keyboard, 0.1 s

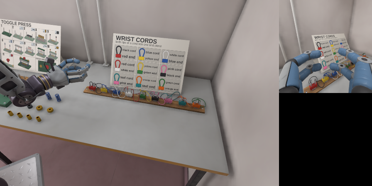R -238 395 602, 67 1 74, 74 -1 -67, 42, tips 19 -17 131, 18 41 144, -18 18 131, -18 -18 131. Camera 622, 2 67 74, 100 -3 0

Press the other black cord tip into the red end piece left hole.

> d1 r3 s2 x1 index 0 -1 -1
